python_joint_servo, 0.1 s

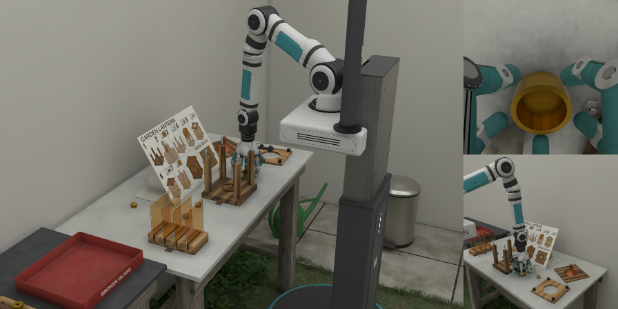R joints 18 58 117 1 5 -67, 436 -123 30, 0 0 -100, 67 74 0, 69, tips 0 -43 146, 40 -13 146, 25 34 146, -25 34 146, -40 -13 146. Torso joints 839. Base. Camera -481 1839 1073, 41 -82 -41, -89 -45 -1
arm.servo_j([0.317, 1.009, 2.044, 0.019, 0.088, -1.168])
arm.gripper.move(0.069)
arm.move_thumb(0.000, -0.043, 0.146)
arm.move_index(0.040, -0.013, 0.146)
arm.move_middle(0.025, 0.034, 0.146)
arm.move_ring(-0.025, 0.034, 0.146)
arm.move_little(-0.040, -0.013, 0.146)
torso.move(0.839)
base.move(0.000, 0.000, 0.000)

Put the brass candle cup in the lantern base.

arm.servo_j([0.316, 1.024, 2.036, 0.021, 0.078, -1.168])
arm.gripper.move(0.071)
arm.move_thumb(0.000, -0.044, 0.147)
arm.move_index(0.042, -0.014, 0.147)
arm.move_middle(0.025, 0.035, 0.146)
arm.move_ring(-0.025, 0.035, 0.146)
arm.move_little(-0.042, -0.014, 0.147)
